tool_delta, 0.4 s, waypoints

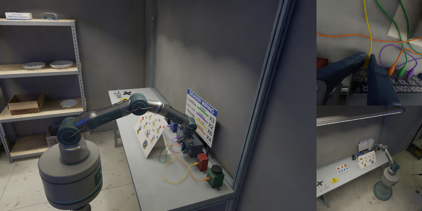R 214 903 1162, -6 98 18, -30 -19 93, 11. Base. Camera 957, 1 43 90, 100 -3 0

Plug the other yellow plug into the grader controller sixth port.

R491501500500500500489
